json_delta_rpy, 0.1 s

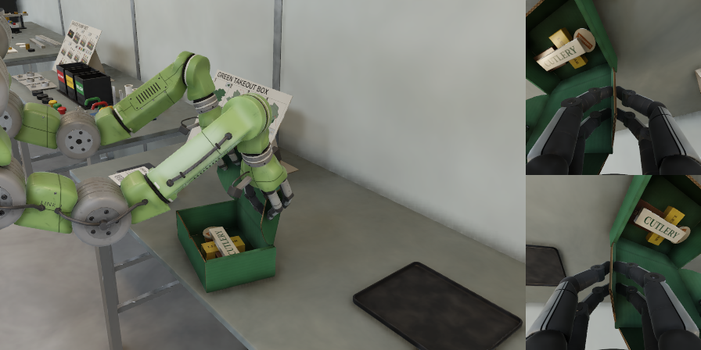R 596 -144 988, 32 21 -92, -42 90 6, 0, tips 18 -7 146, 18 6 146, -18 8 146, -18 -5 146. L 598 117 988, 31 -21 -93, 44 89 -6, 0, tips 18 6 146, 18 -7 146, -18 -7 145, -18 6 146. Base. Camera 182 -1025 1522, 37 83 -42, 92 -40 1

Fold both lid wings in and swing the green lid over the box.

{"right": {"position": {"x": -2.7, "y": 2.5, "z": -0.1}, "rotation": {"roll": -0.5, "pitch": -0.6, "yaw": -4.1}}, "left": {"position": {"x": -3.0, "y": -2.5, "z": -0.2}, "rotation": {"roll": 0.5, "pitch": -0.7, "yaw": 4.0}}}
